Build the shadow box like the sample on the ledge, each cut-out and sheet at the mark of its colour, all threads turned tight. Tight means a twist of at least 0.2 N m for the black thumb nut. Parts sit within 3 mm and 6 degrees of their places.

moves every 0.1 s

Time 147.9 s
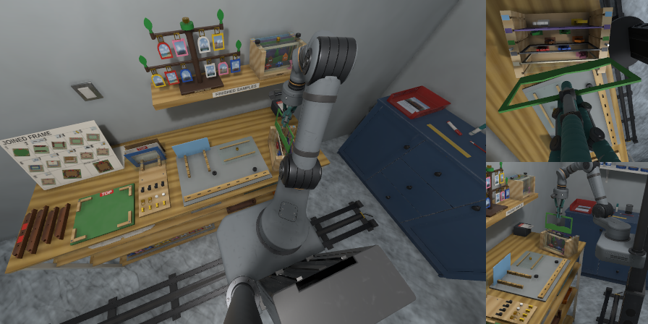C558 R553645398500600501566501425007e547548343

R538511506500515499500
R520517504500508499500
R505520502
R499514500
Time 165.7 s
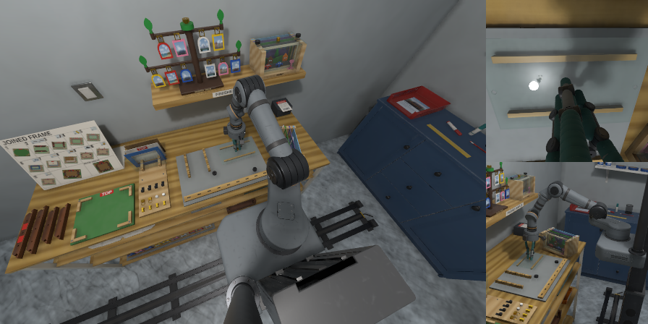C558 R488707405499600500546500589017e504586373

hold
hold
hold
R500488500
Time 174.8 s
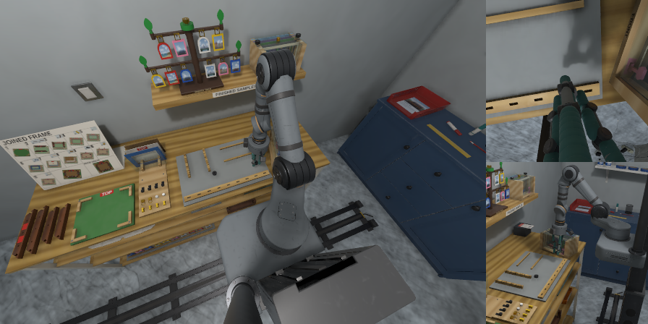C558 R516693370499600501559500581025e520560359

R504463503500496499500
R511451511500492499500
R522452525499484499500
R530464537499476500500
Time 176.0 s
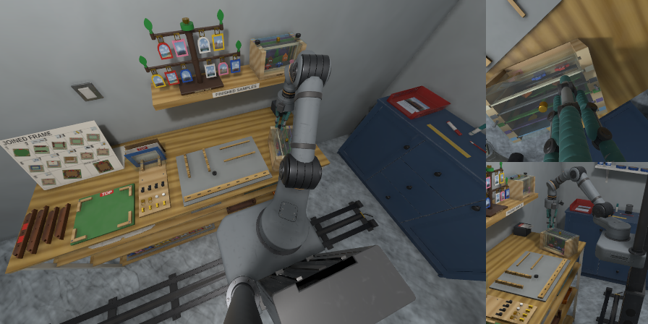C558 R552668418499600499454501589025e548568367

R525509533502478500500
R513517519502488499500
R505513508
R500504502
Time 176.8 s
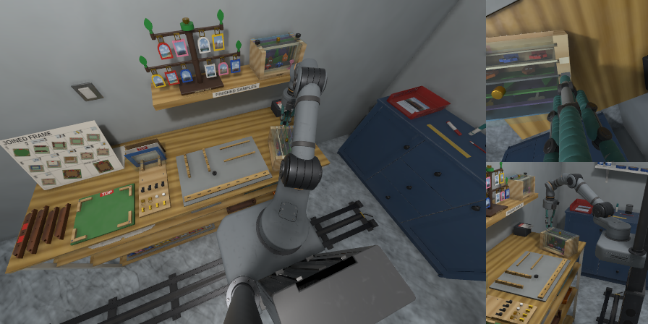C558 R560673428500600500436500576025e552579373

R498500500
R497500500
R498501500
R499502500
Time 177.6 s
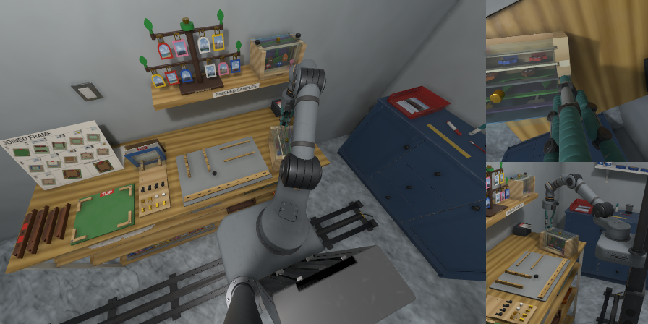C558 R559675428500600500436500576025e552579374

hold
hold
R500500500
hold
R500501500
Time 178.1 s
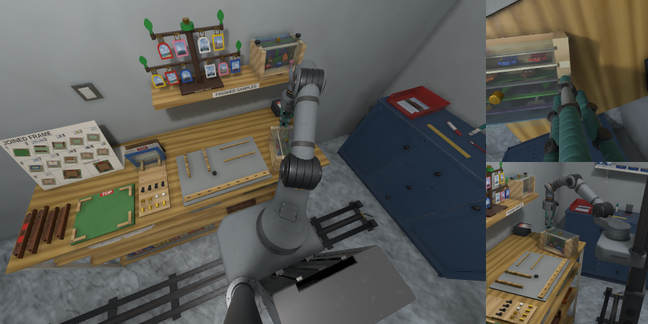C558 R559675428500600500436500576025e552580374

R500502500
R500504500
R500504500
R500504500500504500500
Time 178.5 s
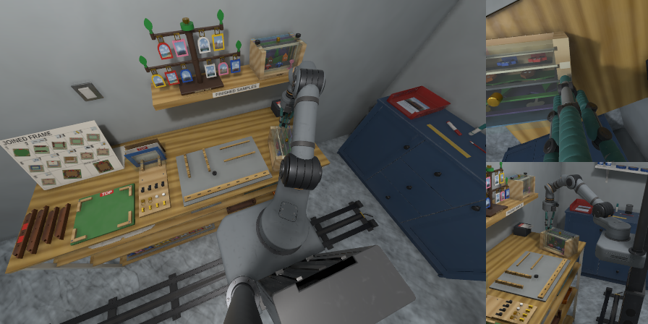C558 R559677428500600500436500577025e552580374

R500503500500524500500
R500503500500546500500
R500503500500556500500
R500503500500558500500
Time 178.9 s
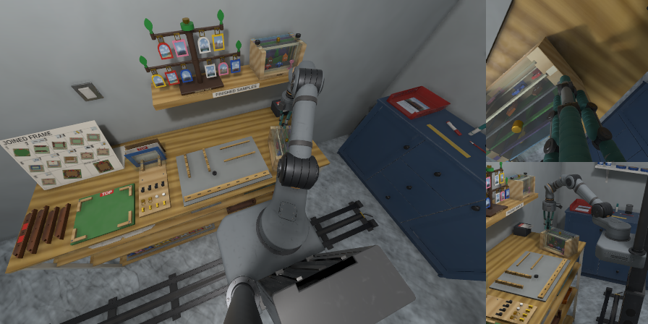C558 R559677428500600500497500600025e551580375

R500502500500558500500
R500502500500559500500
R500502499500559500500
R500502499500558500500
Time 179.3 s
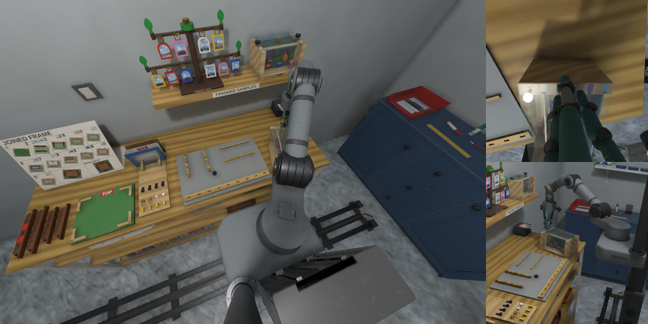C558 R559677428500600500575500566025e549580375

R500502499500559500500
R500502499500559500500
R500502499500559500500
R499502499500558500500
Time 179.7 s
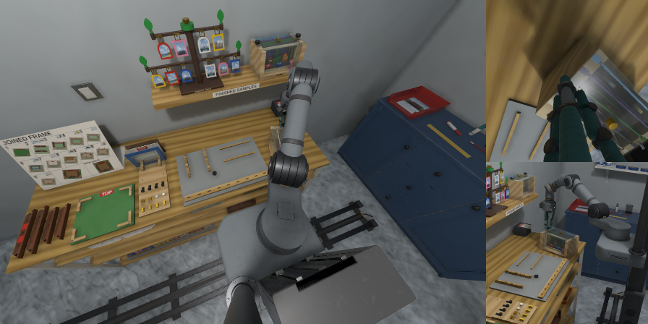C558 R559677428500600500599500485025e548580375

R499502499500558500500
R499502499500559500500
R499502499500559500500
R499502499500559500500
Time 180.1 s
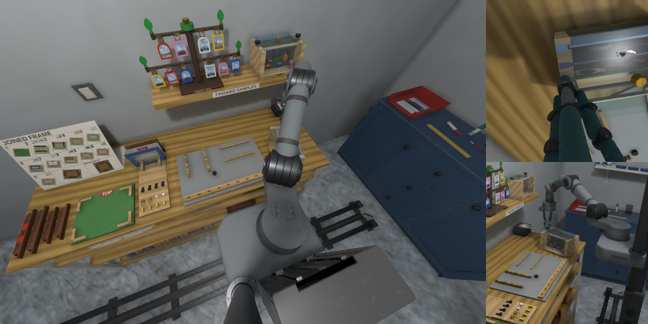C558 R559677428500600500553500415025e546581376

R499502499500559500500
R499502499500558500500
R499502499500559500500
R499502499500559500500
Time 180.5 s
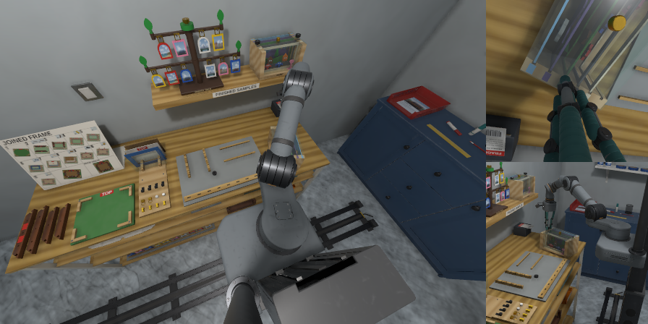C558 R559677428500600500468500405025e544582375

R499502500500558500500
R499502500500558500500
R499502500500558500500
R499502500500559500500
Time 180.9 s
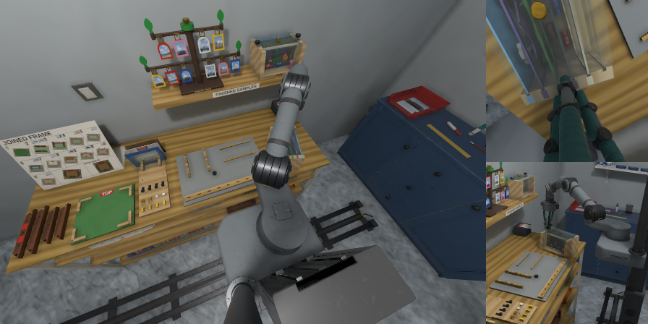C558 R559677428500600500407500463025e542584375

R499502500500558500500
R499502500500554500500
R499502500500535500500
hold
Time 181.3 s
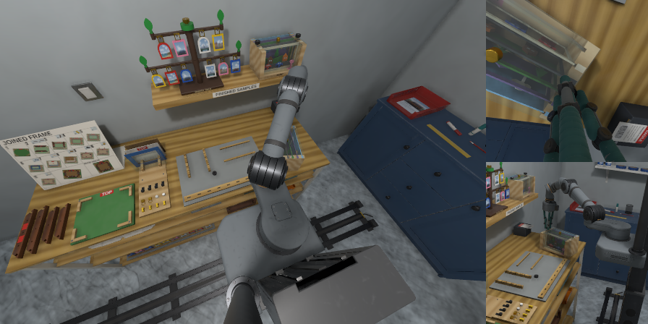C558 R559677428500600500403500524025e541587375

hold
hold
R500502500499501500515
hold
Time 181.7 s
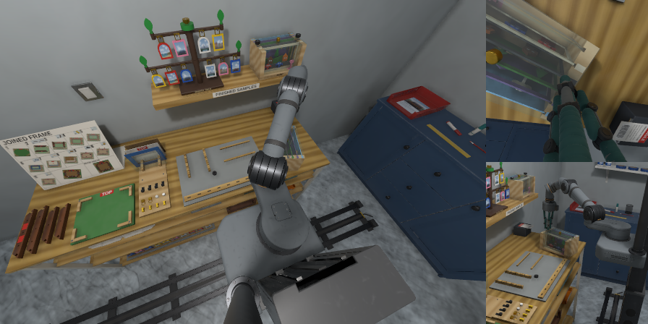C558 R559677428500600500403500525026e541587375

R500502500500500500500
R500500500
hold
hold
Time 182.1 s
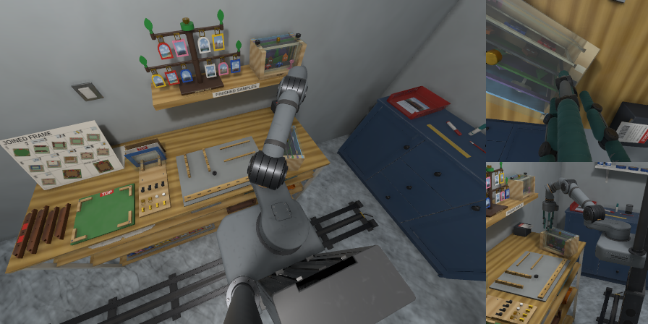C558 R559677428500600500403500525040e541587375

R500500500500487500500
R500500500500463501500
R500500500500446501500
R501500500500441500500
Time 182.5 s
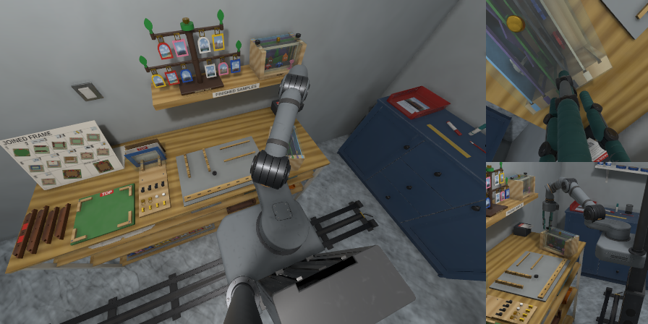C558 R559677428500600500405499467040e542586375

R500500500500441500500
R500500501500441500500
R500500500500440501500
R500500500500440501500
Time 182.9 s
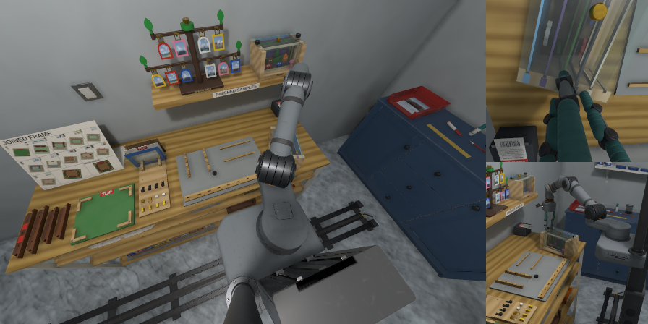C558 R559677428500600499466499406040e543583376

R500500500501440501500
R499500500501440501500
R500500500500441500500
R501500500500441500500
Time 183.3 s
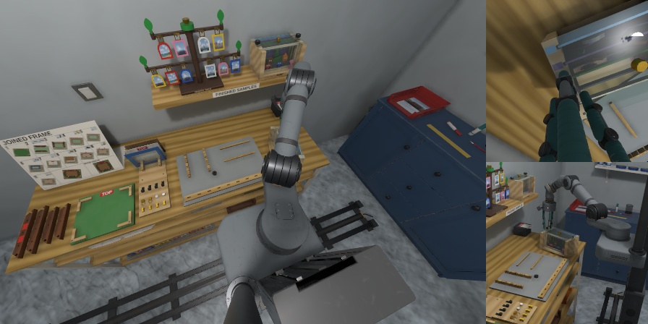C558 R559677428500600500552500415040e545581376

R501500500500440500500
R500500500500440500500
R499500500500441501500
R500500500500441501500
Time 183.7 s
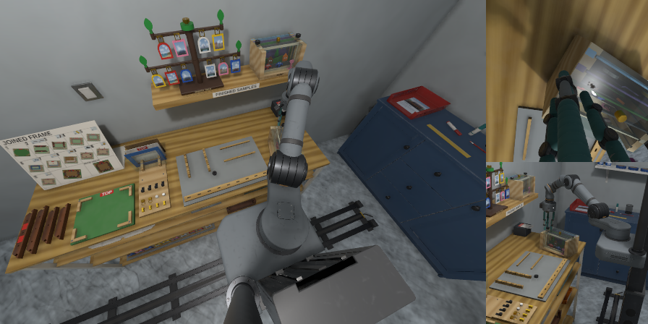C558 R559677428500600500599500488040e547580376

R501500500500440500500
R500500500500440500500
R499500500500440500500
R500500500500440500500
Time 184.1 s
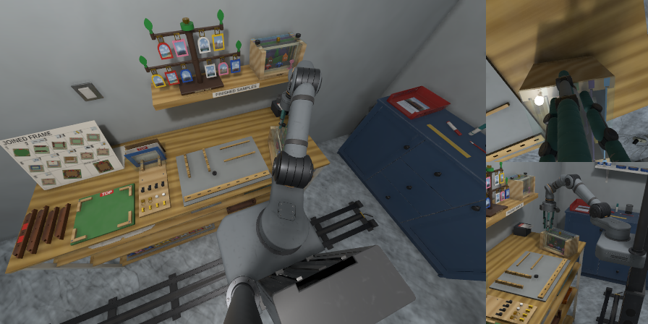C558 R559677428500600500571500571040e549580375

R500500500500440500500
R501500500500441500500
R500500500500441500500
R500500500500441500500
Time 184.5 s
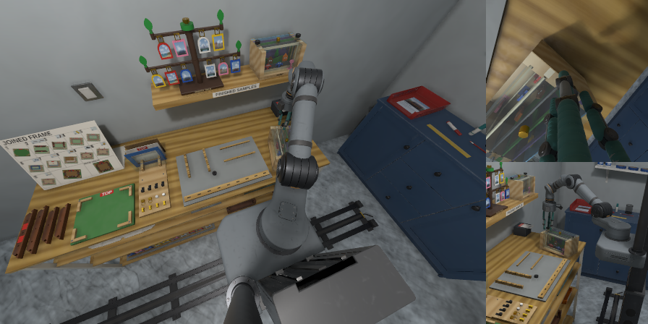C558 R559677428500600500489500599040e551580375

R500500500499454500460
R500500500499478500500
hold
hold
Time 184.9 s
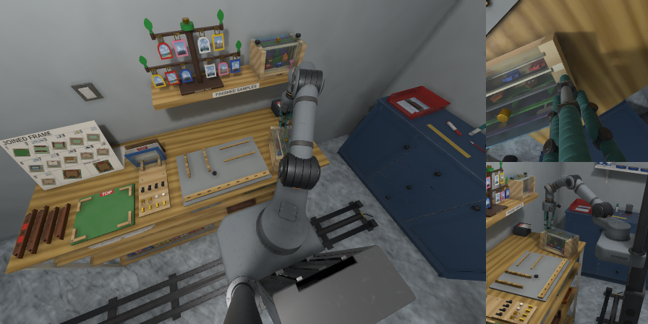C558 R559677428500600500459500591027e551581375

hold
hold
hold
hold
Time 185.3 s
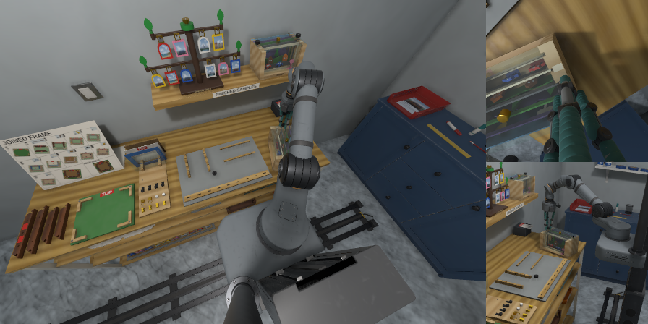C558 R559678428500600500460500592025e551581375

R500500500500513500500
R500500500500537500500
R500500500500554500500
R500500500500559500500
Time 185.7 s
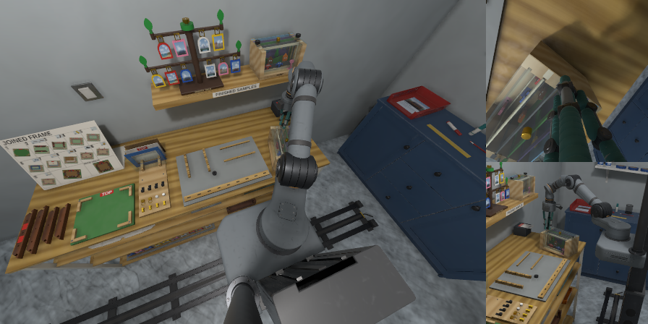C558 R559678428500600500517500599024e551581375

R500500499500560500500
R500500499500560500500
R500500499500560500500
R500499499500559500500
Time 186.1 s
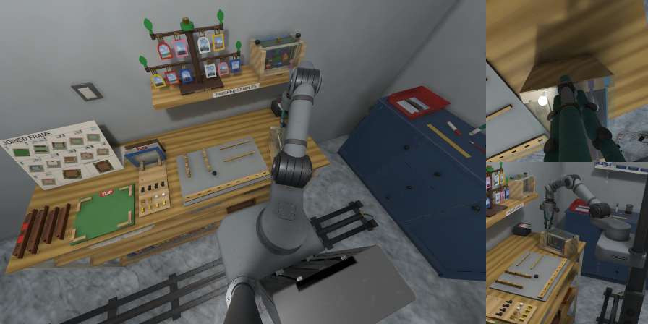C558 R559678428499600500588501548024e549580375

R500499499500560499500
R499499499500560499500
R499499499500560500500
R499499499500560500500
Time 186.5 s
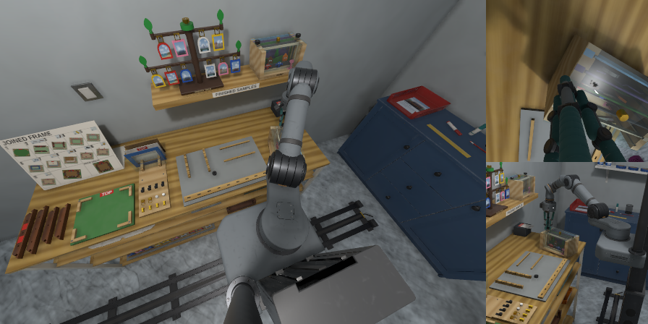C558 R559678428499600500592501462024e547580375

R499499499500560500500
R499499499499560500500
R499499499499559500500
R499499499500560500500
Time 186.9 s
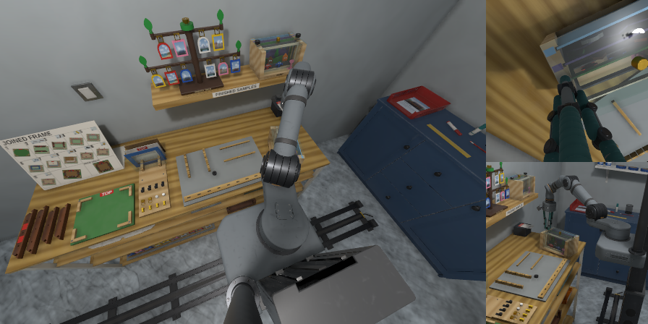C558 R559678428500600500528500404024e545582375

R499499499500560500500
R499499499499560500500
R499499500499560500500
R499499500500560500500
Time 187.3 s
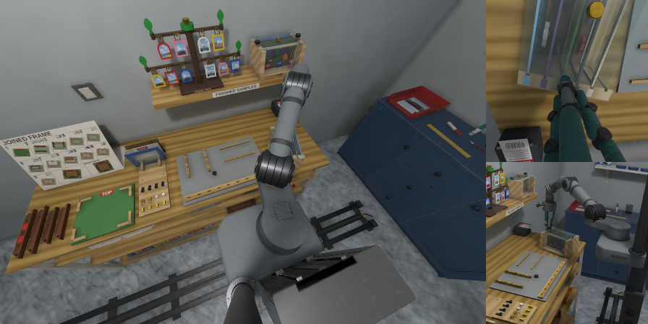C558 R559678428499600500442500418024e543584375

R499499500500560500500
R499499500499560500500
R499499500499559500500
R499499500500559500500
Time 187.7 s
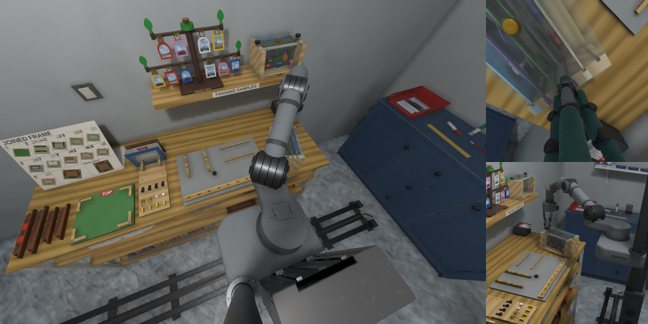C558 R559678428499600500400499495024e541586375

R499499500499546500500
R500499500499522500500
hold
hold
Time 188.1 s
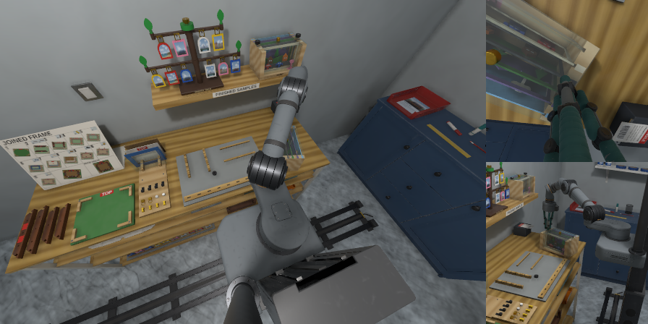C558 R559678428499600500403499525025e541588375

hold
hold
R500499500500500500515
hold
hold
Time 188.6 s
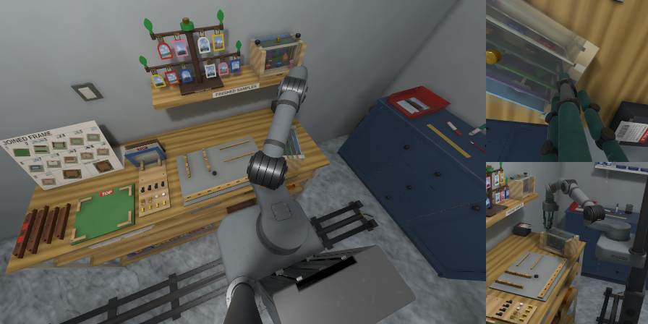C558 R559677428500600500403499525037e541587375

hold
hold
hold
R500500499500486500500
R500500500500463500500
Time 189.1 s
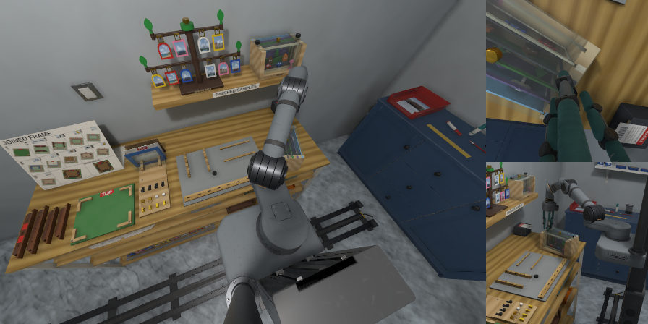C558 R559677428500600500402500518040e541587375

R500500500500446500500
R501500500500441500500
R500500500500441500500
R500500500500440500500
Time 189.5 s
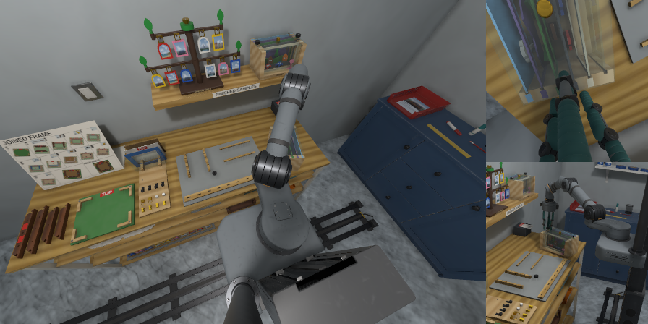C558 R559678428500600500415500447040e542584375

R500500500500440501500
R500500500500441501500
R500500500500441501500
R500500500500441500500
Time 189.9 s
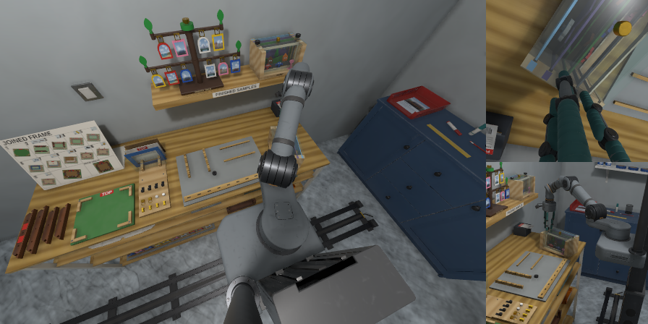C558 R559678428500600500499500400040e544582376

R500500500501440500500
R500500500500440501500
R500500500500440501500
R501500500500440500500
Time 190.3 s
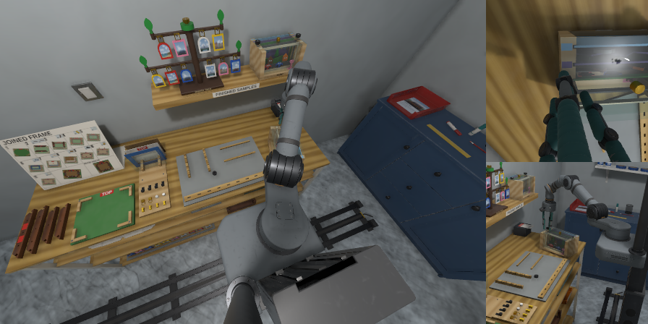C558 R559678428500600500578500438040e546581376

R500500500500441500500
R499500500500441500500
R500500500500440501500
R501500500500440501500
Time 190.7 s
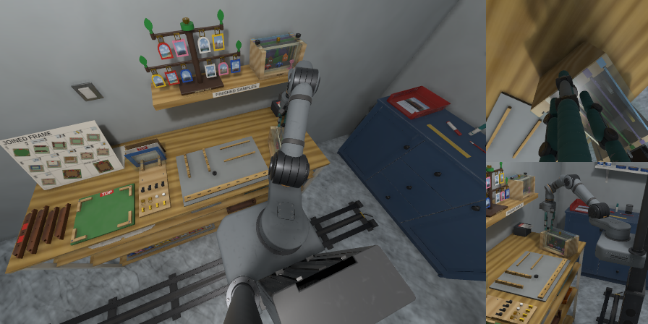C558 R559678428500600500597500522040e548580375

R501500500500441500500
R499500500500441500500
R499500500500441500500
R500501500500441500500
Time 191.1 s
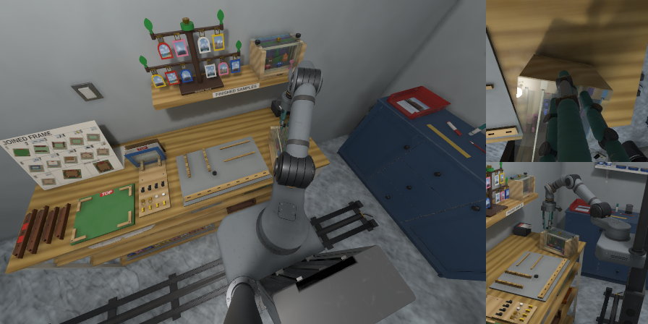C558 R559678428500600500553500584040e550580375

R501501500500454500460
R500500500500478500500
hold
hold
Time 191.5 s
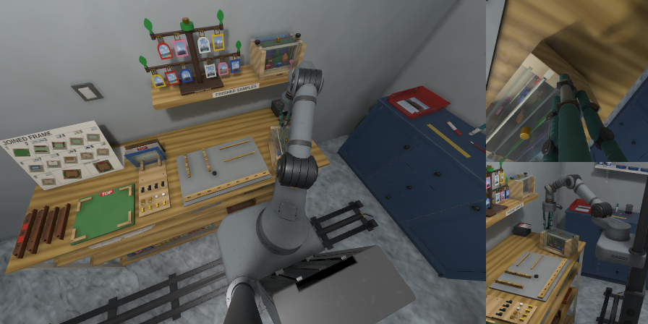C558 R559678428500600500503500600030e550580375

R500500500
hold
hold
hold
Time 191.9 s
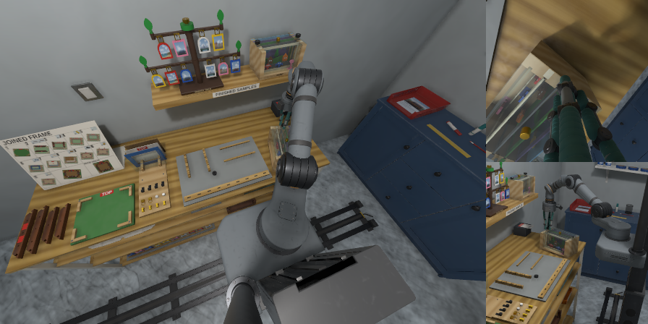C558 R559678428500600500503500600025e551580375

R500500500500513500500
R500500500500537500500
R500500500500554500500
R500500500500558500500
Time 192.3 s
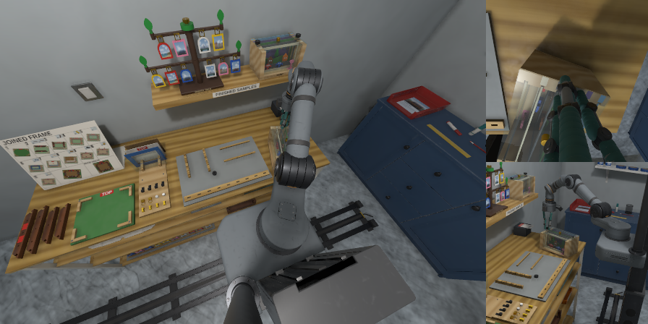C558 R559678428500600500548500588025e550580375

R500500500500560500500
R500500500500559500500
R500500500500560500500
R500500500500560500500
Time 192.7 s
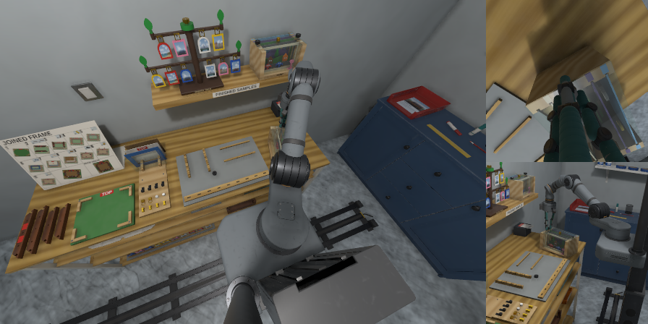C558 R559678428500600500596500528025e548580375

R500500499500560500500
R500499499500559500500
R500499499500559500500
R500499499500560500500
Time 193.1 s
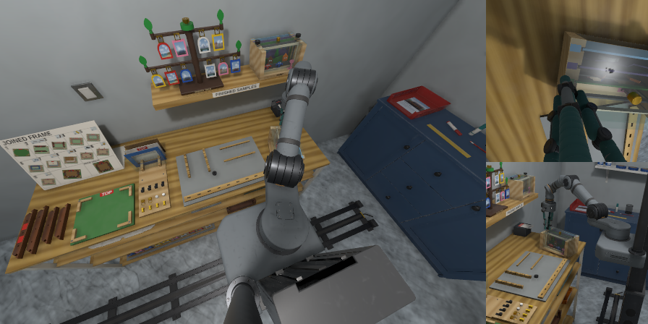C558 R559678428500600500575500433024e546581375

R500499499500560500500
R500499499500560500500
R500499499500559500500
R499499499500560500500
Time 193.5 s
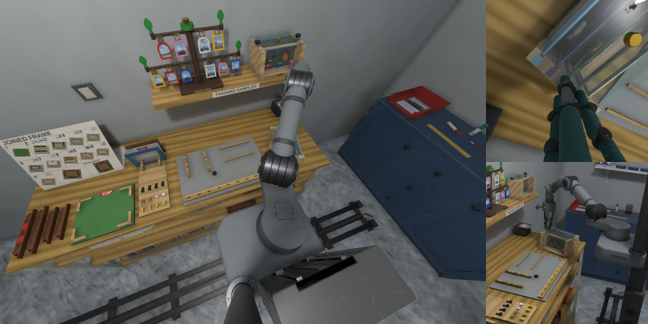C558 R559678428500600500494500400024e544582375

R499499499500560500500
R499499499500559500500
R499499499500559500500
R499499499500559500500
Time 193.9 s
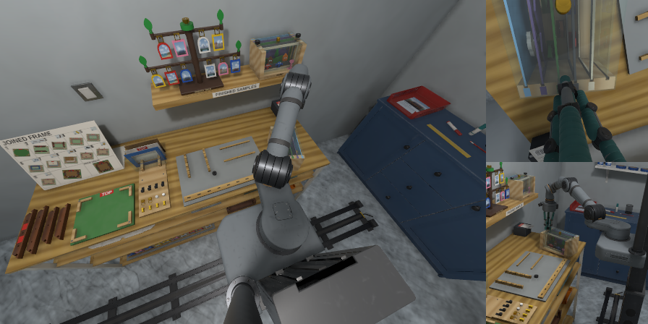C558 R559678428500600500418500442024e542585375

R499499499499559500500
R499499499499559500500
R499499499500546500500
R499499499500523500500
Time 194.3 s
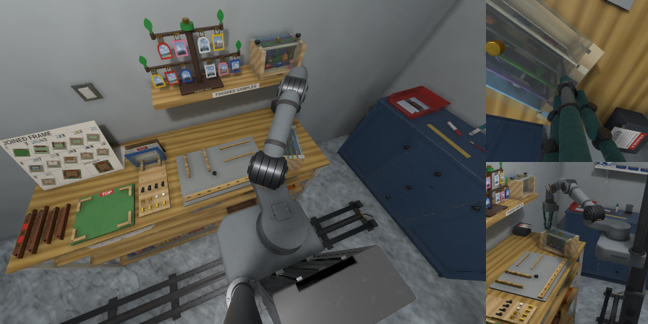C558 R559678428500600500402500520024e541587375

hold
hold
R499499500500500500515
hold
